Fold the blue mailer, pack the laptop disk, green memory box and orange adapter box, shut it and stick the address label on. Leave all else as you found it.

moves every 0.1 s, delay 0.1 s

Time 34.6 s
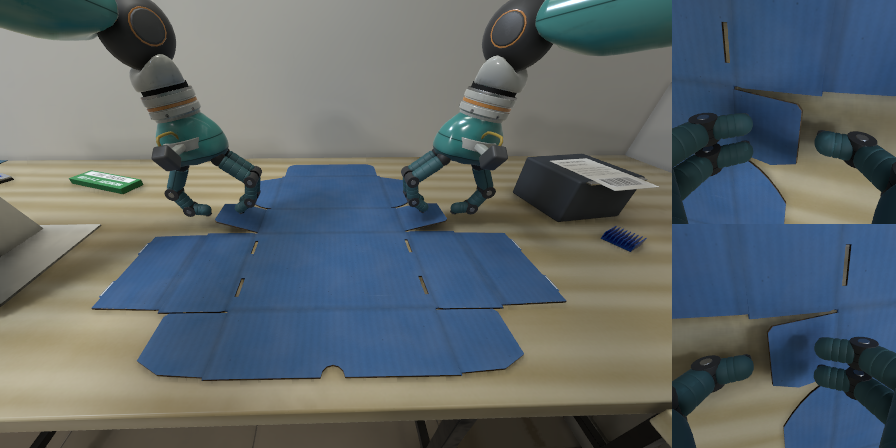C535 R541556342482598499402482498043t500469629i512529630m488529630e593482283 L456556341518598501402518497044t500531629i512470630m488470630e405471283 E500534

R497511501500501500500 L503510502
R491506500 L510506501
R484501500 L517502500
R484498500 L516498500
R488496500e494495505 L512495500
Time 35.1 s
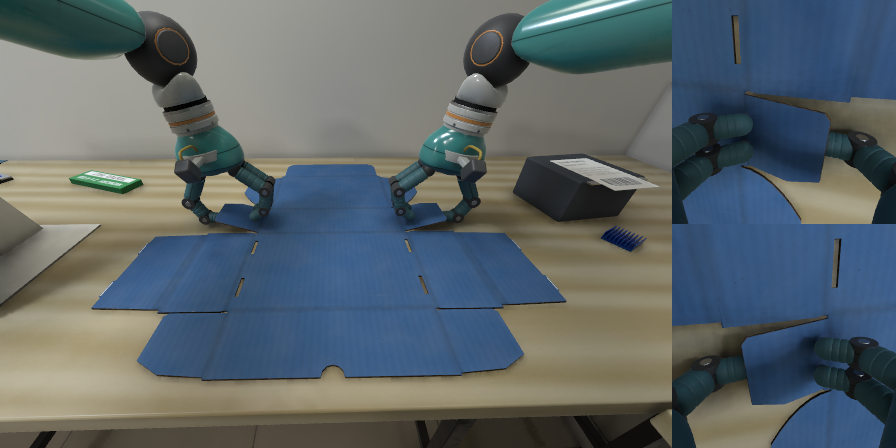C535 R536560342482598500402482498043t500469629i512529630m488529630e590484284 L461560341518598501402518498044t500531629i512470630m488470630e409475284 E500534

R490490499 L510490500
R491485500500499500500 L509485500500501500500
R488483499501496501500 L512483499501504499500
R483485497502492501500 L516486498501507499500
R483490496502488502500 L516490497502512498500e506494502
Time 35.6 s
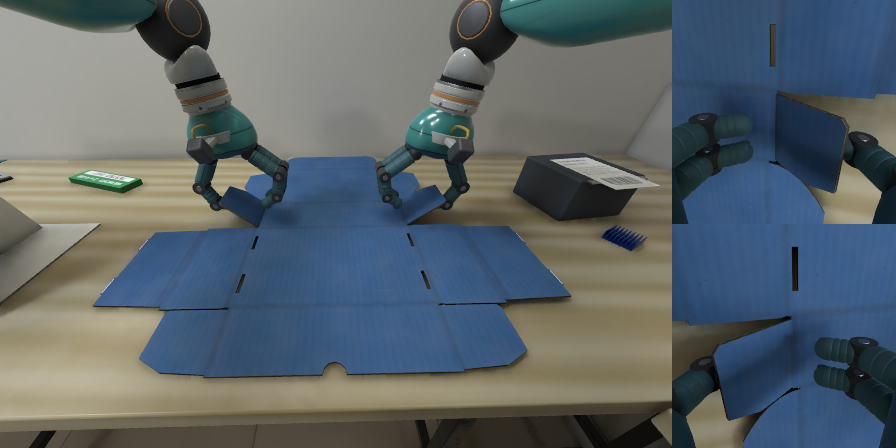C535 R530553342482598500402482494044t500469629i512529630m488529630e588481286 L467553341518598501402518502045t500532629i512470630m488470630e411472286 E500534

R486494496503484503500 L514494496503516497500e502496501
R488497496504482503500 L513497495504518497500
R487499495504482504500t500502500 L513499495504518497500t500498500
R487499495504483504500 L512499496504517496500t500497500
R489502495504483503500 L512502496504517496500
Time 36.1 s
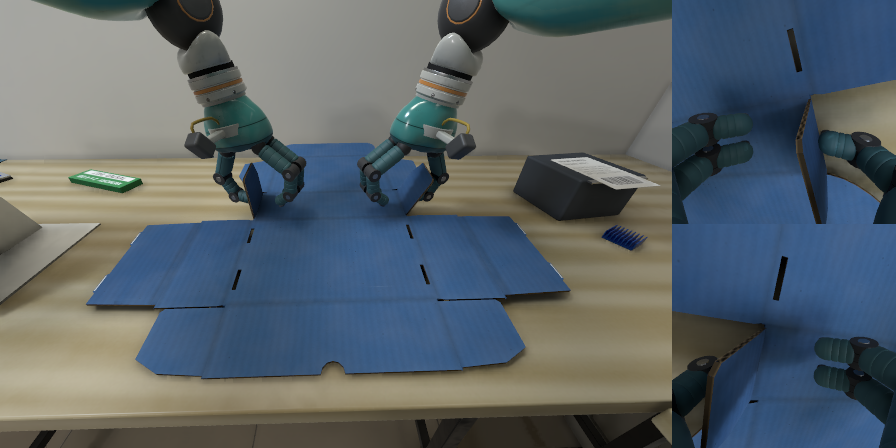C535 R522550339476597500410478463046t500467630i512529630m488529630e587481286 L474550339523597501408522533047t500534630i512470630m488470630e412471286 E500534

R489504495505482504500t500504499 L511504495505518496500t500495499
R491505495505482504500t500504499 L509505496505518497500
R493506496505483503500t500503499 L507506496505517497500t500497499
R493507496505483503500 L506508496505517497500e499505499
R494508496505483503500 L505508496506517497500t500499499e499505498
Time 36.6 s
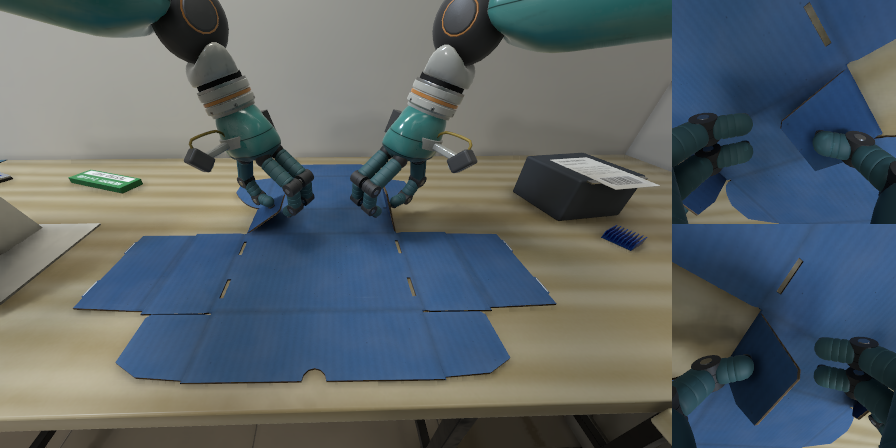C535 R517553337470595500428477434043t500470629i512529630m488529630e587484285 L480553336530596501426523563042t500529629i512470630m488470630e412474286 E500534

R495508497506484503500 L506508497506516497500t500501500e499507498
R495509498505488503500 L506508498504512497500
R496509498502493501500 L505508499502507498500
R499498501499501500500t500500501 L501498501500499500500t500501500
R503489502497508499500t500499501 L496490501497492502500
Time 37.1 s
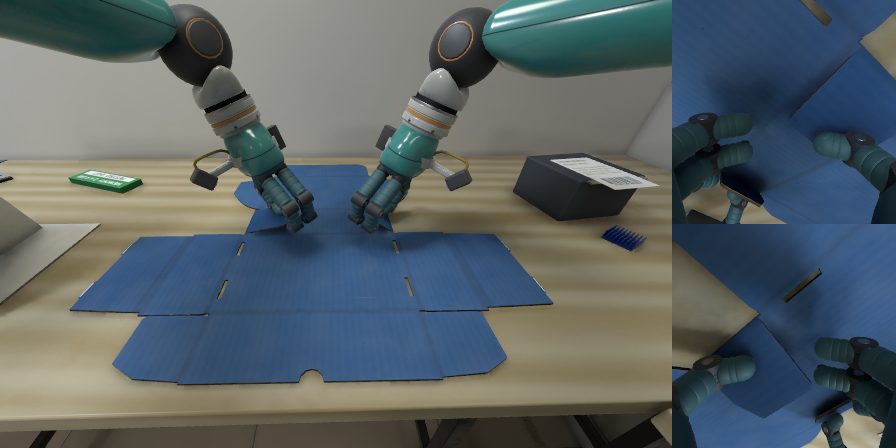C535 R515557336467594499445480419042t500471629i512529630m488529630e587487284 L483556335534594501442520579043t500530629i512470630m488470630e412478285 E500534

R507482502496513498500e504485502 L492482502496487502500t500502500
R509479501495516497500t500499501e506482502 L490479501495484503500t500502501
R513479499494517496500 L487479498494483503500
R516483495494517497500t500499500 L485482495494483503500t500500501
R518484492495517497500 L482484491495483503500
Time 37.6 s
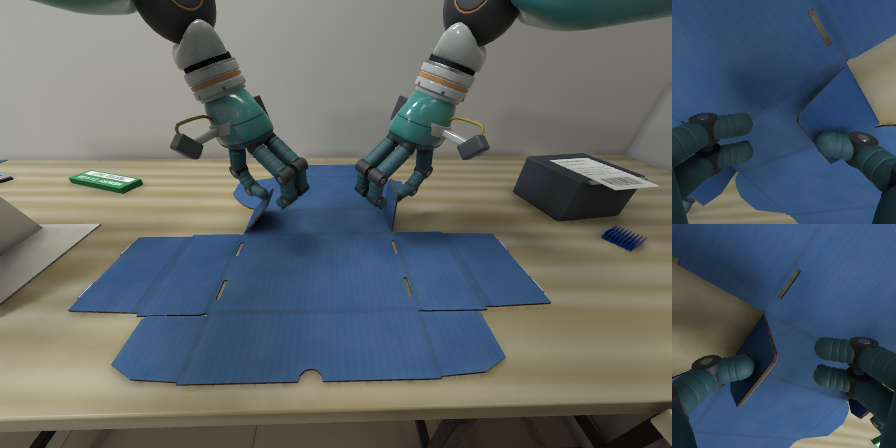C535 R521546335472596500422477441043t500469630i512529630m488529630e591479285 L476546335528596501420523556045t500532630i512470630m488470630e407470284 E500534

R520486489495517497500 L480487488495483503500
R521489486495516497500 L479490485495484503500
R521492483495516497500 L480491482495484503500e483484490
R519497475496515497500 L482496475496485503500
R516502466496512498500 L485502467496487503500
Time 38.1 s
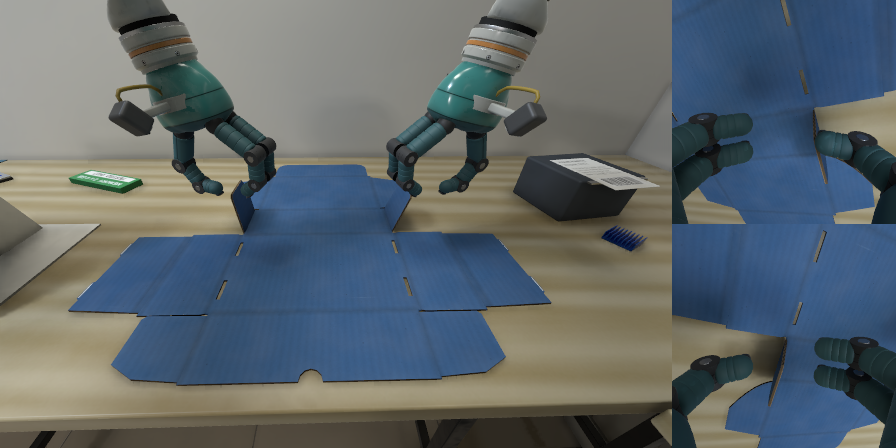C535 R532541326477597500407479470044t500469630i512529630m488529630e603474279 L465540325523597501406521527044t500531630i512470630m488470630e397462278 E500534

R513507457496511498500e525495484 L487508457496489502500
R512509453497511498500 L489510452497490502500
R511511451498510498500 L489511450498490502500
R511511454498509498500 L490511454498490502500e484496485
R509511461497508499500 L492511461497492501500
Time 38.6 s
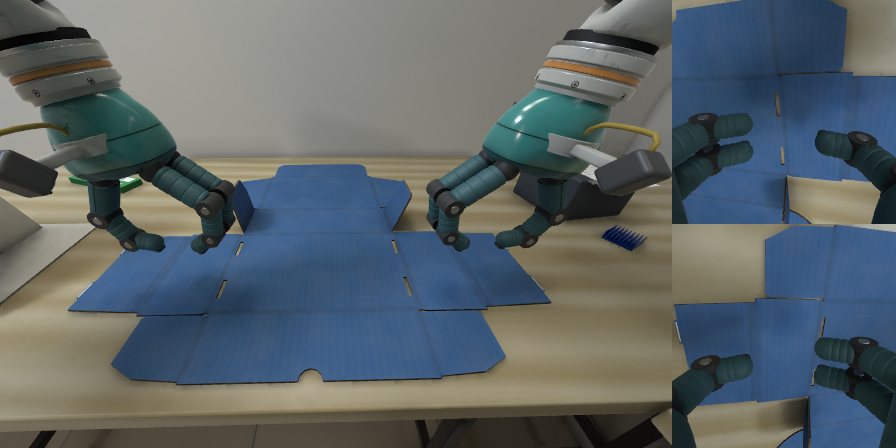C535 R539545304481598501402481488044t500469630i512529630m488529630e614473271 L459545303519598501402519508044t500531630i512470630m488470630e387460271 E500534

R507512470497507499500 L494512470498494501500
R505519480498504499500 L496519480498496501500
R503524489499502500500 L498524489499497501500
R501525495 L499525495
R500523499 L500522499
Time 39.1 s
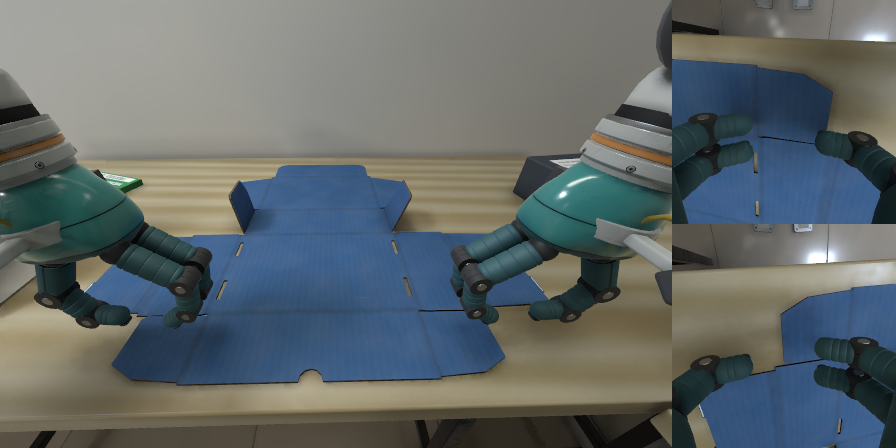C535 R542556291482598499402482498044t500469630i512529630m488529630e619478265 L457556290517599500401517498044t500531630i512470630m488470630e384465268 E500534

R500513500 L499513500
R500504500 L499505500
R500500500
hold
R499501500 L499500500
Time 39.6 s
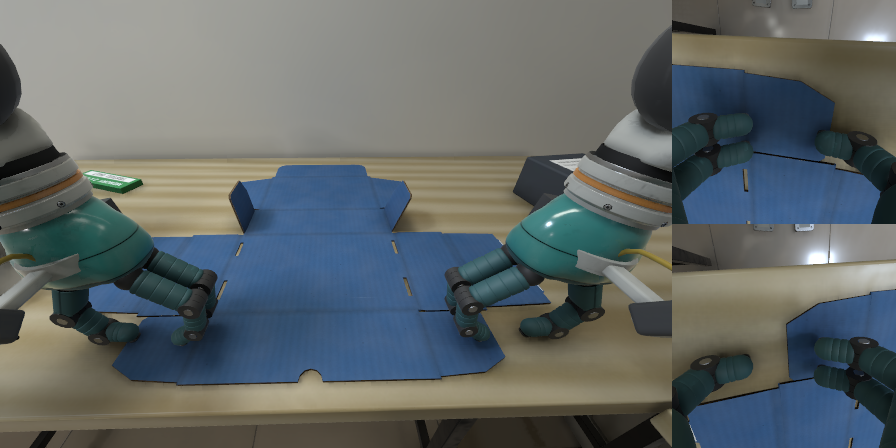C535 R542560291482598499402482498044t500469630i512529630m488529630e618480265 L457560290517599501401517498044t500531630i512470630m488470630e384467268 E500534

R491501498 L492501498t500500499
R484501496 L485501496
R488501497 L488502496500499499500
hold
R500502500 L500501500
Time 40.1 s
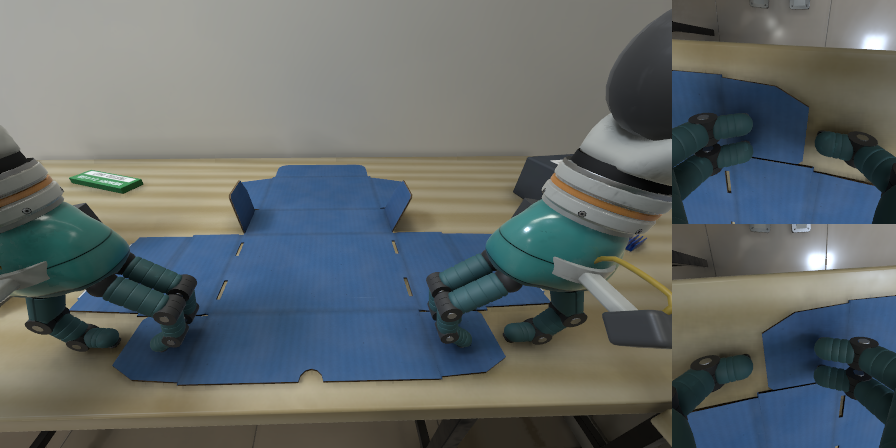C535 R537560290483598499402483498044t500469630i512529630m488529630e616482268 L452561289518598501402518497044t500531629i512470630m488470630e381467265 E500534

L502501501
R497502500 L503502500
R495502500 L504501500
R494501500 L505501500t500500501
R494501500 L506501501
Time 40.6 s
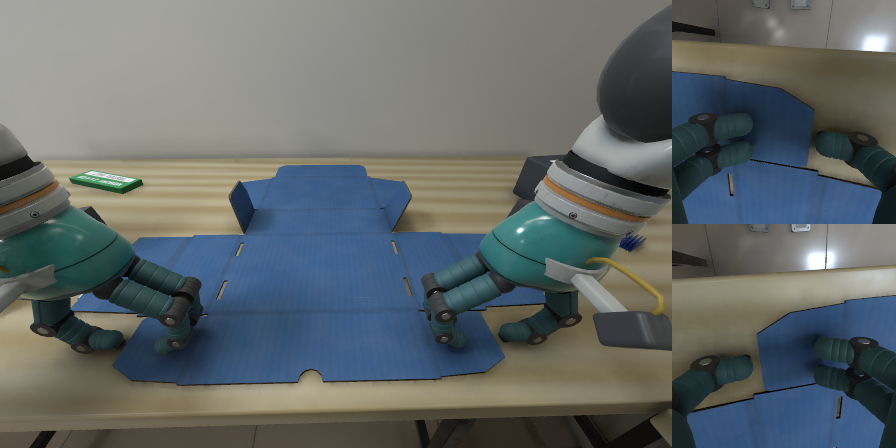C535 R536561290483599500402483498043t500469629i512529630m488529630e615483269 L454561289518598501402518497044t500531628i512470630m488470630e382467266 E500534

R495501500 L506501501
R495501500 L506500501
R493501500 L506500500t500500501
R493501500 L507501500t500498501
R494501500
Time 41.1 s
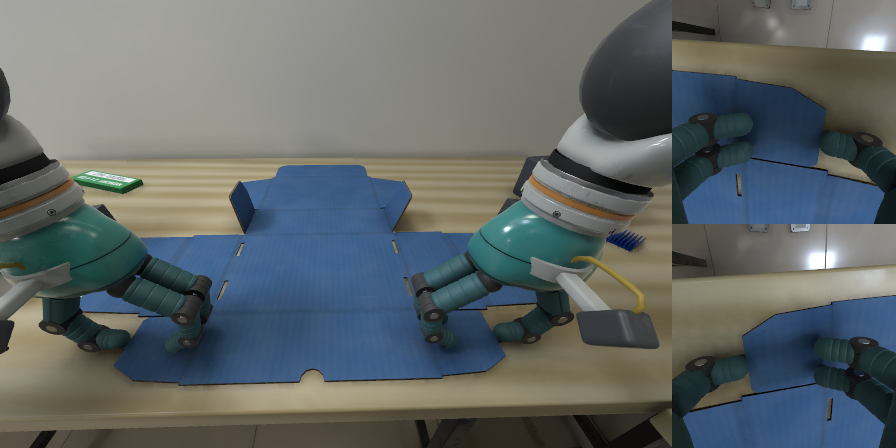C535 R534560290484599500401484498047t500465629i512529630m488529630e613484270 L456561289517599501401517497048t500535630i512470630m488470630e383468267 E500534

Rt500505500 Lt500494500
Rt500507500 Lt500493500
Rt500508500 Lt500492500
R496500500t500509500 L504501500t500491500
R495496500t500509500 L504496500
R495491500t500510499 L505491500t500490499
R494486500t500511498 L506486501
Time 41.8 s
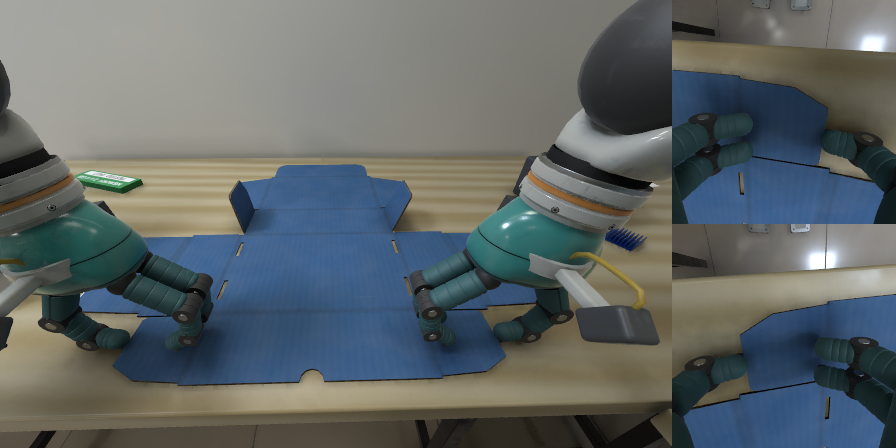C535 R533559290484599499401484498048t500464632i512529630m488529630e612483270 L456559289516599500401516497049t500536632i512470630m488470630e384467268 E500534

R492484499t500512497 L507484500t500488496
R490485499t500512496 L509485500500501499500t500487496
R489486499t500513496 L511486500t500487495
R488488499t500513495 L512488500t500487495
R489491500 L511492500t500487496
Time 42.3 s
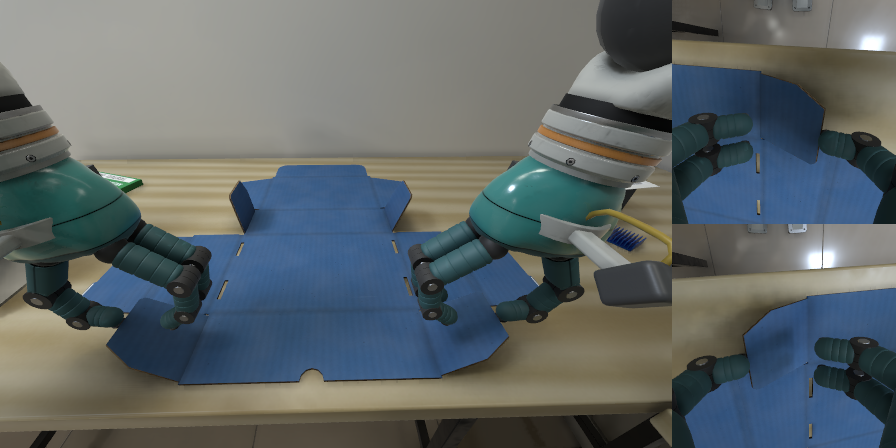C535 R531551290484599500401484498044t500468629i512529630m488529630e612479272 L459551289516599501401516497044t500531628i512470630m488470630e384463268 E500534

R498495500t500511497 L502496500
R508499500 L491499500
R513502500t500503501 L487502499t500498501
R513504500t500494502 L488504499t500506502
R512511500t500491503 L489511500t500509503
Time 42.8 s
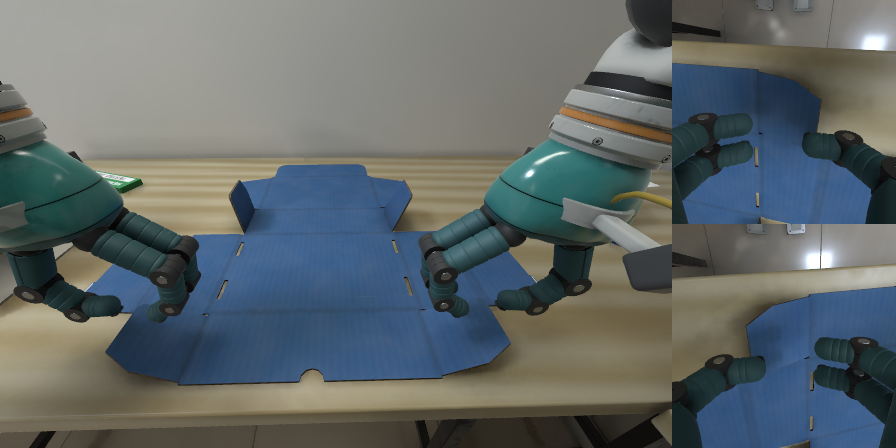C535 R535550290482598500402482498035t500477627i512529630m488529630e615478269 L455550289517598500402518498036t500523627i512470630m488470630e381462265 E500534

R510516501t500492502 L489515501
R505511501 L494511500t500505501
L498504499
R501500499
hold
